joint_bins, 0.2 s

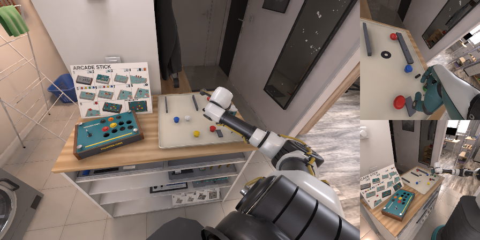R joints -1 61 103 24 -95 90, 380 -592 78, 0 0 -100, 14 -99 0, 15, tips 17 26 106, 17 68 107, 6 43 74, -10 41 66, -21 39 60. Torso joints 364. Base. Head -38 42. Camera 69 -58 611, 57 -45 -69, -61 -79 1

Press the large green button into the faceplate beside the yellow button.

98 161 124 158 142 171 41 128 128 128 128 128 128 128 128 128 128 128 128 128 128 128 128 128 128 128 128 128
